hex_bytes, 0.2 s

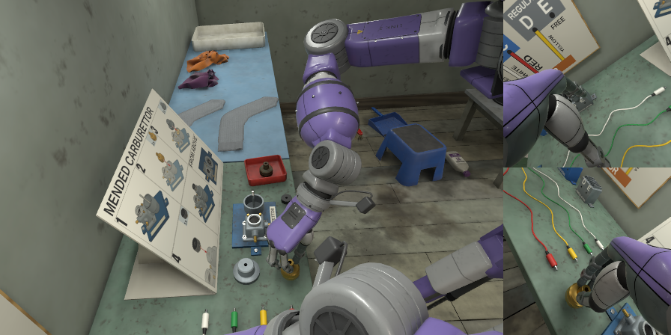R 46 560 356, 0 100 0, -83 0 -55, 8, tips 16 34 124, 24 55 125, 6 58 125, -10 40 61. L -40 423 110, 0 100 0, 100 0 2, 96, tips 15 12 123, 21 -106 124, 4 -106 125, -13 -107 122. Camera 623, -4 65 76, 100 6 0

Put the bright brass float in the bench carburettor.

6FD7CD65D7FC8018F1FFF8008008008008008008047F57F48008077F0800800800800800800000800800800800800800800800800800800800
